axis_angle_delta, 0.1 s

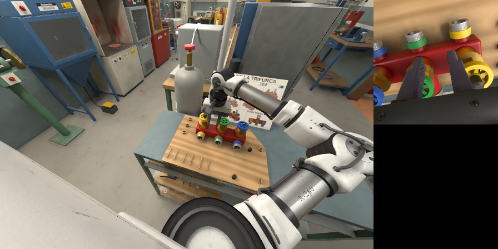R 687 85 165, 0 -1 -100, -8 100 -1, 31. Base. Camera 244 32 598, 63 28 -72, 40 -92 0

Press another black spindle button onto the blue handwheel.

position: -3.5 -3.8 -2.4; rotation: 0.23 0.97 -0.12 0.4
base: 0.0 0.0 0.0
